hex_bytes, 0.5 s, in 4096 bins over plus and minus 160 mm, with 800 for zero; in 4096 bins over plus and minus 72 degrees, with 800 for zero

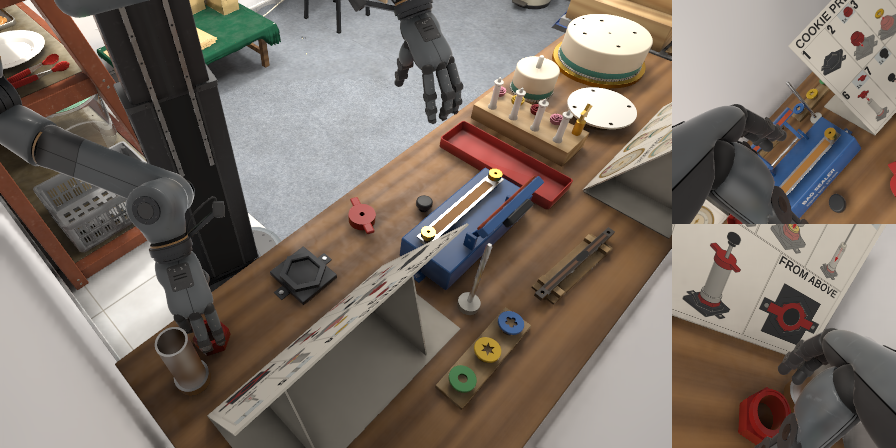R -236 757 421, 0 100 0, 35 0 -94, 74, tips 17 1 124, 28 91 125, 6 92 125, -13 40 67. L 137 545 750, 0 100 0, -50 0 87, 96, tips 17 13 122, 29 -106 123, 6 -107 125, -18 -107 121. Base. Camera 1621, -2 77 64, 100 2 0

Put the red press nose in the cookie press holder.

7B78389068007FF81764C7FE81E7FE7FF8068018007E28008007F37F8800800800800800800000800800800800800800800800800800800800800800800
